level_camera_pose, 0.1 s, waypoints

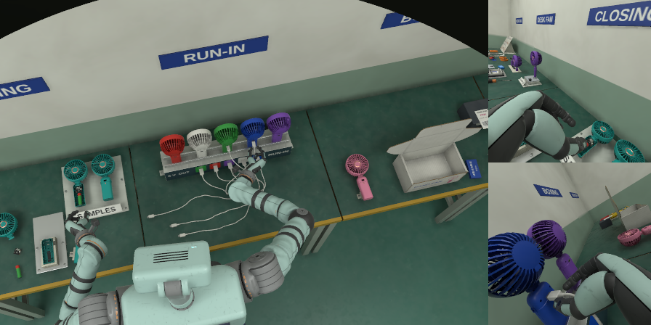R 79 1731 829, -18 21 96, 98 -1 19, 7, tips 13 26 104, 13 53 105, 6 37 62. L -531 1617 522, 7 58 81, 100 -1 -7, 11, tips 13 -23 104, 13 -56 106, 5 -36 62. Base. Camera 1894, 2 91 41, 100 -2 0
R520933457482521596598499519007t500500500i500500500m500500500 L367904380507558581600499493011t500500500i500500500m500500500 B500500500

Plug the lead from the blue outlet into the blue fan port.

R519933457482521596598499519000t499504500i500494500 L367904380507558581600499492011i500500499 B500501500
